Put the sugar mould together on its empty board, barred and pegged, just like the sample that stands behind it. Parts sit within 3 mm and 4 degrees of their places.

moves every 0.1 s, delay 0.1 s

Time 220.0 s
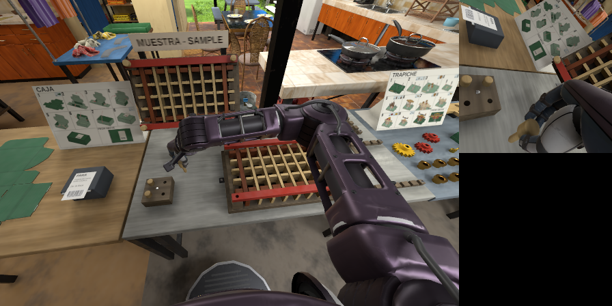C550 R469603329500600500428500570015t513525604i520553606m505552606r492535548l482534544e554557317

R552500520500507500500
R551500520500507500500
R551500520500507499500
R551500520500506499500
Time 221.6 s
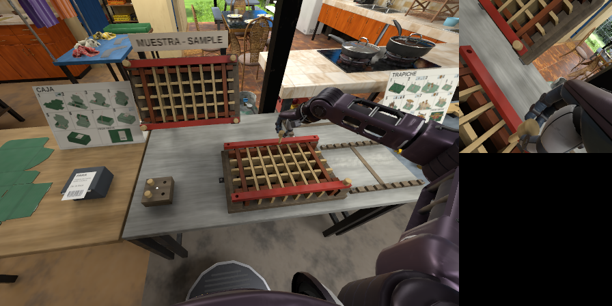C550 R556604364500600500460500592015t513525604i520553606m505552606r491536547l482535543e602556287

R552499520500507499500
R551499520500507500500
R551499520500507500500
R551499520501507499500
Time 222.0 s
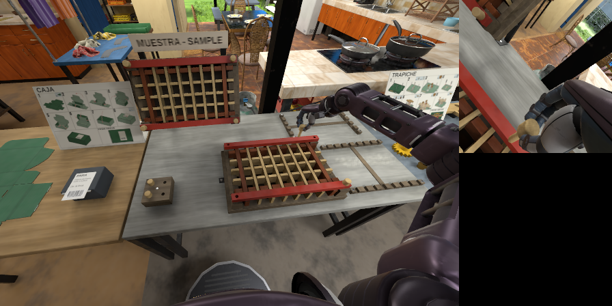C550 R575603372499600500468500595015t513525604i520553606m505552606r491536547l482535543e602556286

R548502519501507499500
R543508517500506499500
R531514512500504499500
R516520507
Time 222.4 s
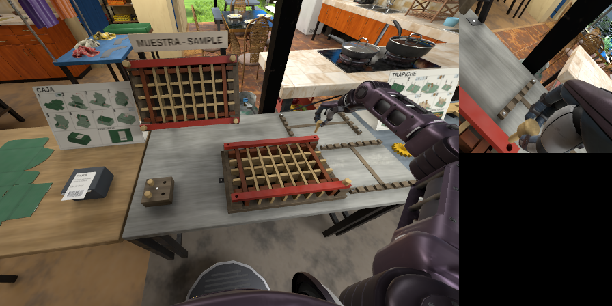C550 R596607380500600500477500597015t513525604i520553606m505552606r491536547l482535543e598559291

R505518502
R501509499
R499501499
hold
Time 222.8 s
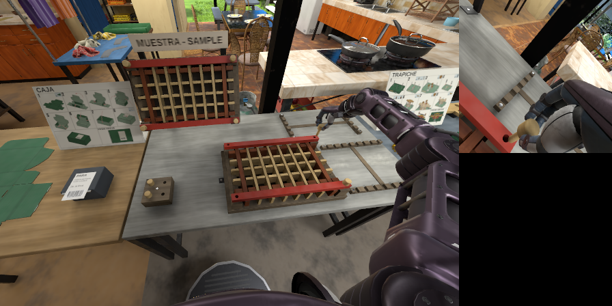C550 R598611381500600500477500597015t513525604i520553606m505552606r491536547l482535543e596561293

hold
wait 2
R497499499e500496501
hold
hold
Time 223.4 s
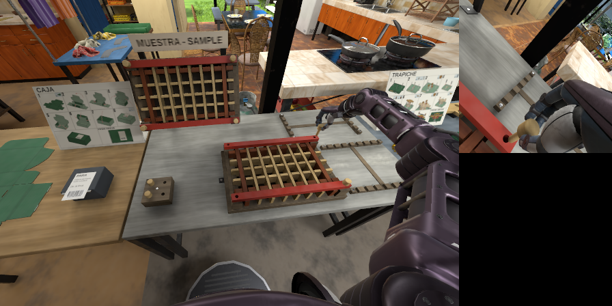C550 R597612381500600500477500597015t513525604i520553606m505552606r491536547l482535543e596561293

hold
R500500498502501503500
R500502499503501504500
R500504499502500503500
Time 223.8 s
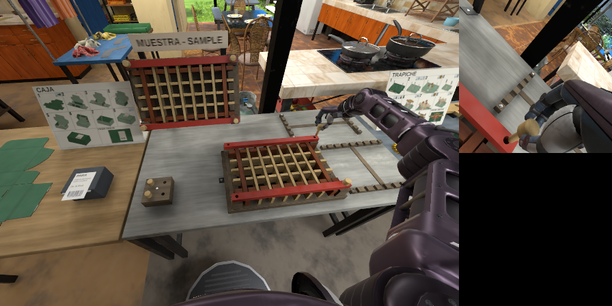C550 R597612381499600501478499597015t513525604i520553606m505552606r491536547l482535543e597560292

R499504499
R499504499
R499505499
R499507499
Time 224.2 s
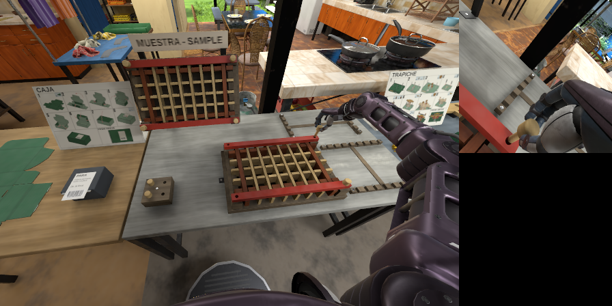C550 R597614381496600503478496597015t513525604i520553606m505552606r491536547l482535543e597562292

R499507498
R499504499
R499501499501500500500
hold
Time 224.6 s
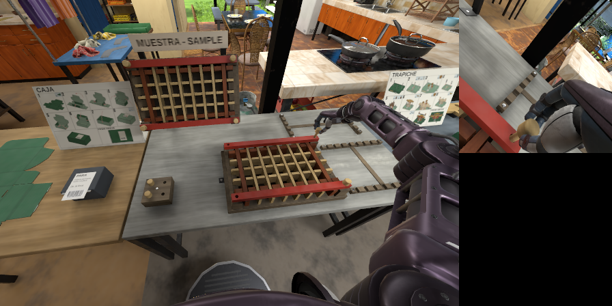C550 R597616381496600503478497597015t513525604i520553606m505552606r491536547l482535543e596563292

hold
R499502500
R498505501499500500500
R498506500
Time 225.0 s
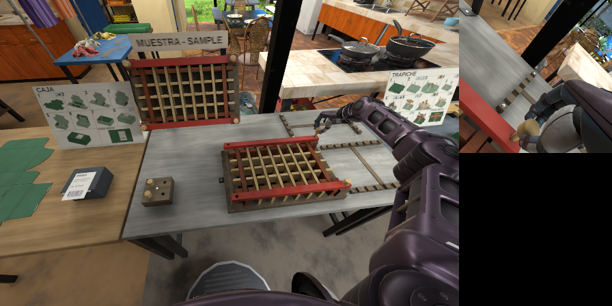C550 R597617381496600503478496597015t513525604i520553606m505552606r491536547l482535543e596564292

R499505499
R499506499
R499508499
R499511499t501509498i499494498r500501500
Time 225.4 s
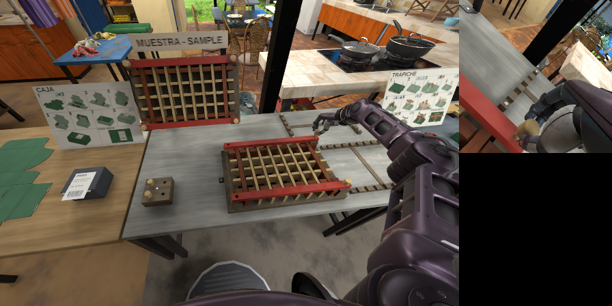C550 R597620381496600502478497597015t513525604i520553606m505552606r491536547l482535543e594566294

R499511499
R499507499
hold
hold
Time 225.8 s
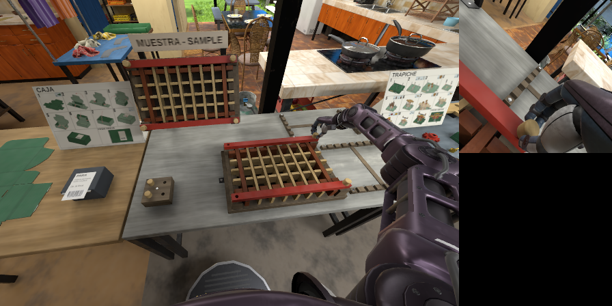C550 R597624381496600502478497597015t513524605i520552605m505552605r491536547l482535543e593567294

R499500499t500507498i499496499m500497499
Rt500503500i500499500m500499500
Rt500499500i500501500m500501500
R499501499t500497500i500503500m500503500
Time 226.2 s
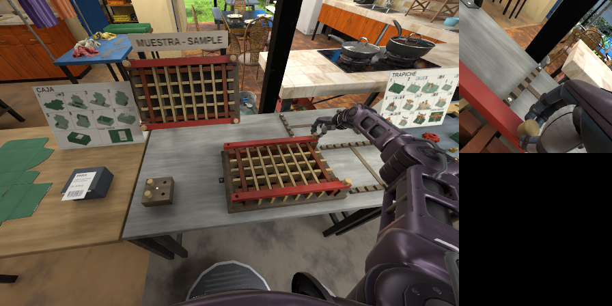C550 R597624382496600503478497597016t513524605i520553606m505552606r491536547l482535543e593568294

Rt500495500i500505500m500505500
R499497499t500492499i500509499m500510499r500498502l500498502
R499484498t500495500i500506500m500507500r500499502l500499502
R496472497t500498500r500498505l500499504
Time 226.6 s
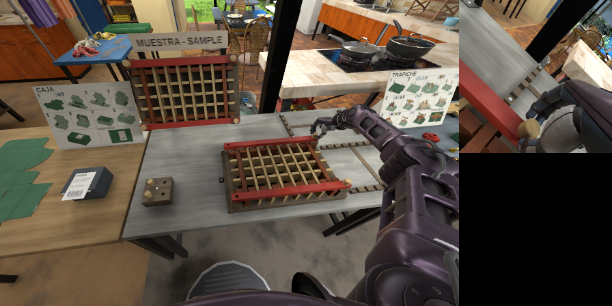C550 R597624381496600502478497597029t513518605i520560605m505559605r491535548l481534544e594567294

R482471493500498500500r500499503
R465477488500496500500t500501500l501498503
R452487485500495499500r500499503l501499503e513487486
R446495483500494499500
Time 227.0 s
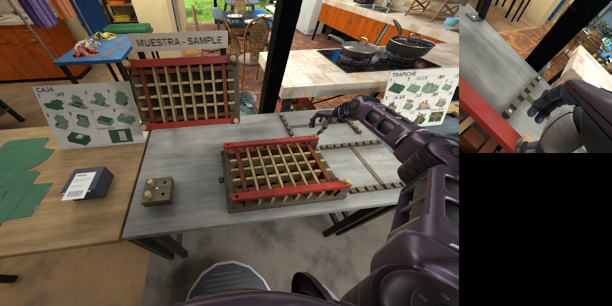C550 R588614379496600503474497597032t513517605i520562606m505562606r491534552l482533547e599561289

R444500482500493500500r500500502
R443501481499493500500r500500502l500500501
R443500481499493500500
R443499482500493500500r500500501
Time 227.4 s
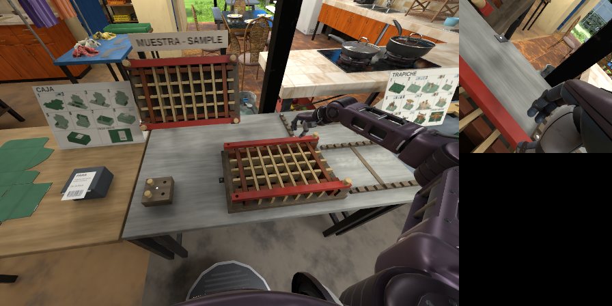C550 R565613371497600502466497594032t513517605i520562606m505562606r492533555l482533550e600560288

R443500482500493500500
R443500482500493500500e489499513
R444500483500494500500
R442500482500493500500
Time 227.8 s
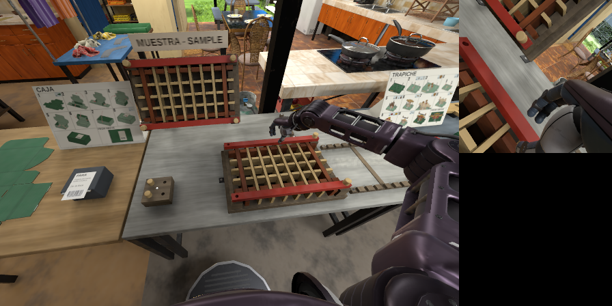C550 R542613364498600502457497590032t513517605i520562606m505562606r492533555l482533550e596560293

R444501482499493500500
R444500482499494500500
R443500482500494500500
R443500482500493500500e472501521
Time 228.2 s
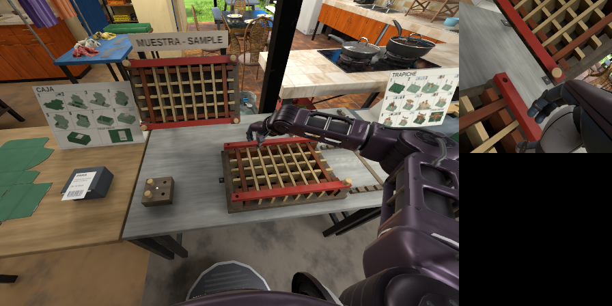C550 R522614358498600501450498586032t513517605i520562606m505562606r492533555l482533550e590562299

R443500482500493500500e469500521
R443499482500493499500e464503521
R443500481500493499500e462506519
R444500482500494500500e460505517
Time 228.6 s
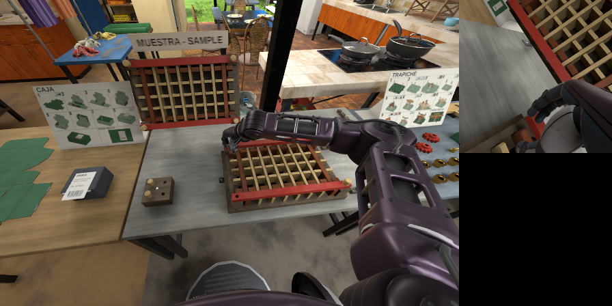C550 R499614351498600501441498581032t513517605i520562606m505562606r492533555l482533550e576563308

R445500482500494500500
R444500482500493500500
R444500482500493500500
R443500482500494500500
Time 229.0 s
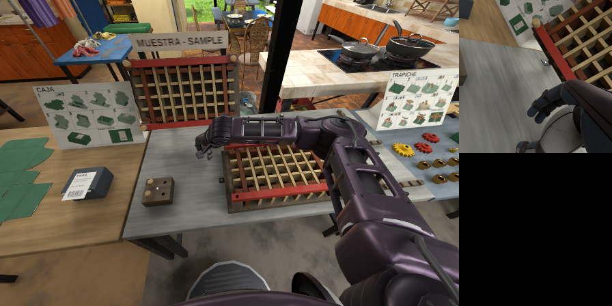C550 R473614343499600500433499574032t513517605i520562606m505562606r492533555l482533550e553566316

R443500482500494500500e449500505
R444500482501494500500
R445500482501493500500
R445500481500493500500
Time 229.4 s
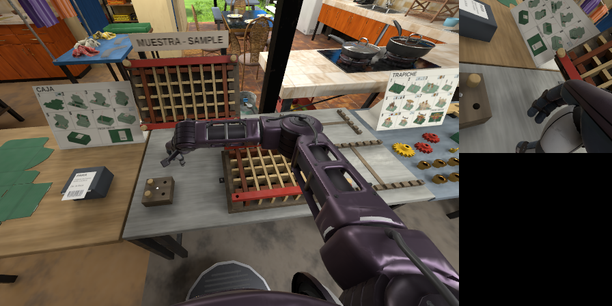C550 R450614336499600500427499568032t513517605i520562606m505562606r492533555l482533550e532566316

R445502482500493500500
R449506484501494500500e452501487
R463517488501496500500
R480527493e480520488
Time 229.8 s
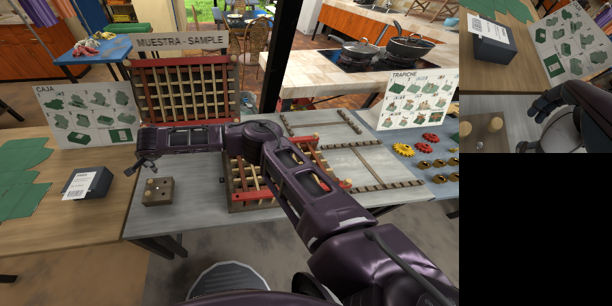C550 R430616330500600500421500562032t513517605i520562606m505562606r492533555l482533550e516567313

R493532497e492529489
R499529499
R500518499
hold
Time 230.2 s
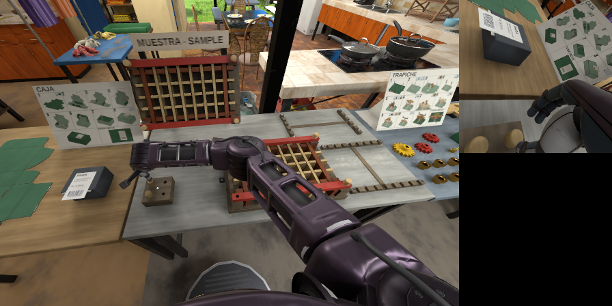C550 R425629328500600500420500561032t513517605i520562606m505562606r492533555l482533550e510577308

R500501499500499500500
hold
R500499500500500500500
R500499499
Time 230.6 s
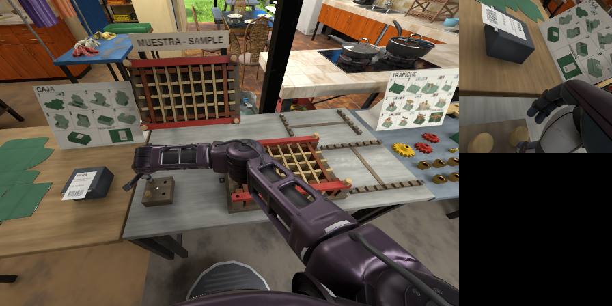C550 R425630328500600500420500560032t513517605i520562606m505562606r492533555l482533550e511577308

hold
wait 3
R501500499
hold
R501500499
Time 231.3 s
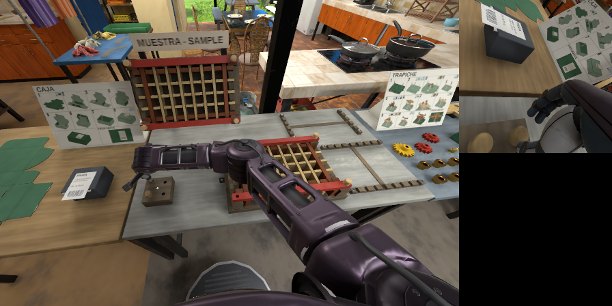C550 R425630328500600500420500560032t513517605i520562606m505562606r492533555l482533550e511577308

hold
hold
hold
R500508500
R500516501
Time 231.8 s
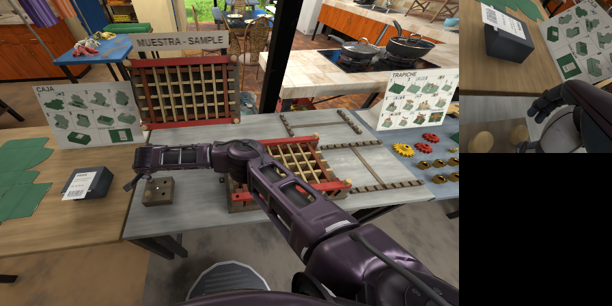C550 R425631328500600500420500560032t513517605i520562606m505562606r492533555l482533550e511578308

R500517500
R500512499
hold
hold
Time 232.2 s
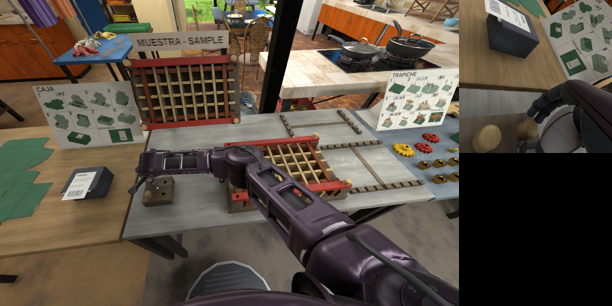C550 R425636328500600500420500560032t513517605i520562606m505562606r492533555l482533550e510580306

R499500499
hold
hold
Rt500506500i500494500m500494500
hold
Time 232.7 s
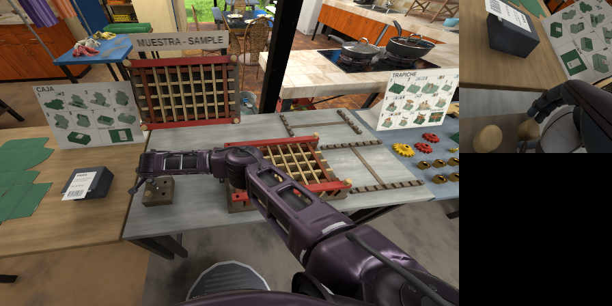C550 R425636328500600500420500560032t513517605i520562606m505562606r492533555l482533550e510581306

Ri500494500m500494500
Rt500505500i500494500m500494500
Rt500504500i500494500m500494500
Rt500505500i500493500m500494500
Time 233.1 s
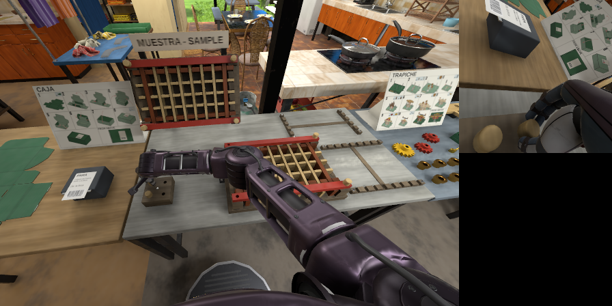C550 R425636328500600500420500560018t513524605i520554606m505554606r492533555l482533550e510581306

Rt500504499i499498499m500498499
Rt501509497i499497498m500497497r500501499l500500499
Rt501512496i499497498m500496497r500500497l501500498
Rt501511497i499496499
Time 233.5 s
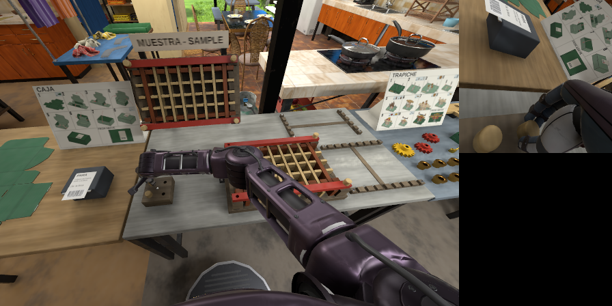C550 R425636328500600500420500560016t513524605i520552606m506553606r492534555l482533550e510580306

R500493499i499494498m499494498r500500498l501501498
R500483499r500500498l501500498
R500473499
R500467499i499494499r500500498l500500498
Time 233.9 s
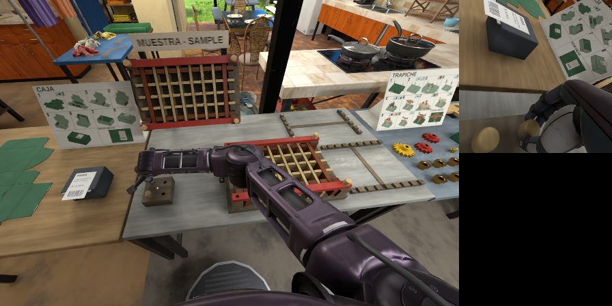C550 R425633328500600500420500560015t513525605i520552605m505552605r492534552l483533547e511579307

R500461499
R500453500m500495499r500500498l500500498e502471509
R506451503
R518455508t500510497r500501498l500501498
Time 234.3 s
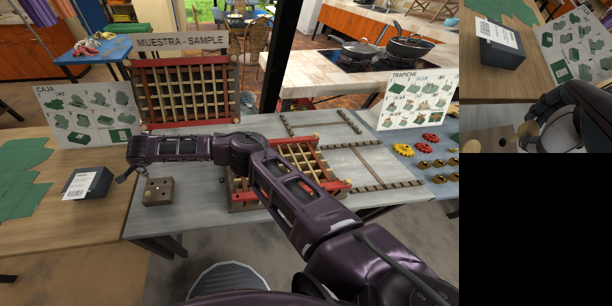C550 R425617328500600500420500560015t513525605i520552606m505552605r492533550l482533545e512570310

R531468515e531479513
R541483522e538484513
R547495525
R548500525r500501499l500501499
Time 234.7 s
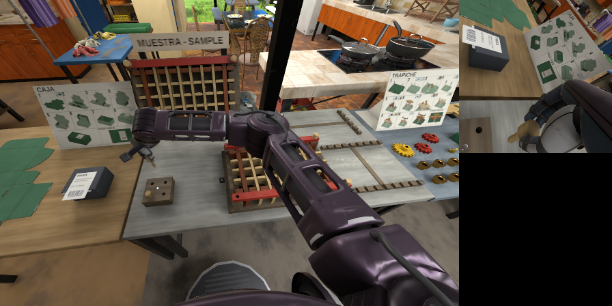C550 R439603336500600501420500560015t512525604i520552606m505552606r492534548l482534543e528561316

R549500526
R548499525
R548499525
R547500525
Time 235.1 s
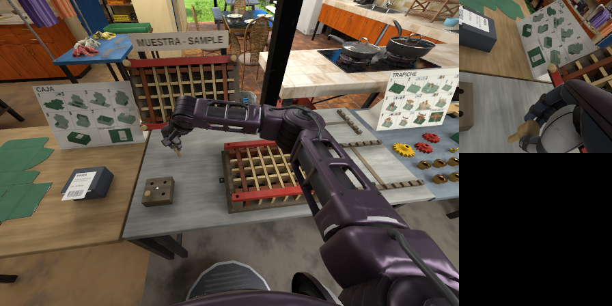C550 R457603345500600500420500560015t512525604i520552606m505552606r492535547l482535543e542562317

R548500526e538497495
R548499525
R548499525
R547500525
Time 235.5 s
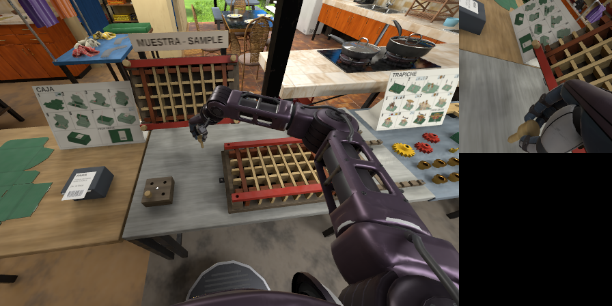C550 R477603356500600500420500560015t512525604i520552606m505552606r492535547l482535542e557561315

R544502524
R539507521
R528514515
R515521507
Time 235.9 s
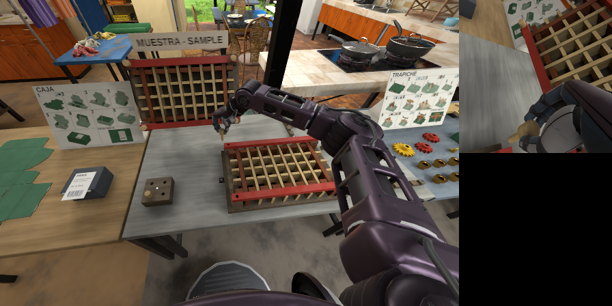C550 R495605367500600500420500560015t512525604i520552606m505552606r492535547l482535542e567563312

R505519502
hold
hold
hold
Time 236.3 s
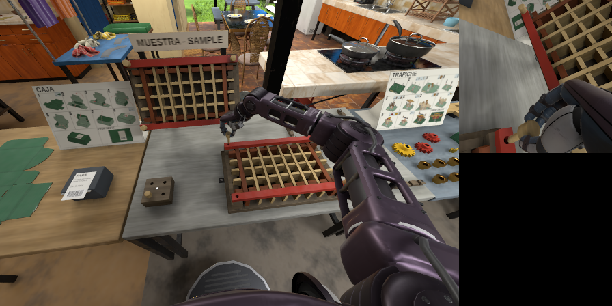C550 R500611369500600500420500560015t512525604i520552606m505552606r492535547l482535542e568566311

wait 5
R498499499
hold
hold
hold
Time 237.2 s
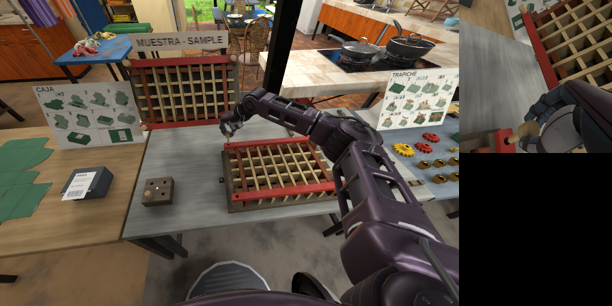C550 R499611369500600500420500560015t512525604i520552606m505552606r492535547l482535542e568566311

R500503499502500501500
R500506499503500503500
R500507499e504503498
R500506500
R499507500
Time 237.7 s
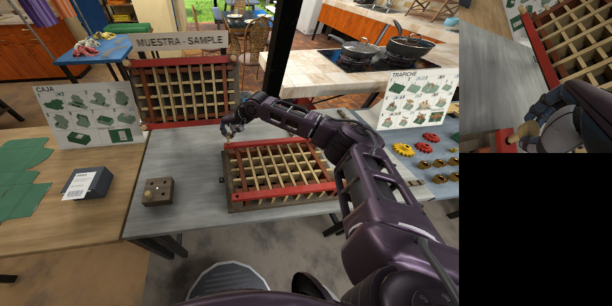C550 R499613369497600503420496560015t512525604i520552606m505552606r492535547l482535542e569568311

R498508499
hold
hold
hold
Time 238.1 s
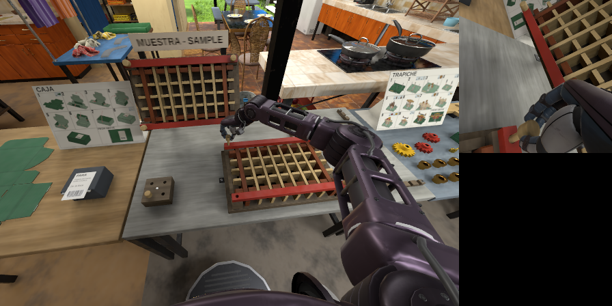C550 R499616369497600503420496560015t512525604i520552606m505552606r492535547l482535542e569569310

R500503498501500500500
R500507498
R500511498501500500500
R499513499
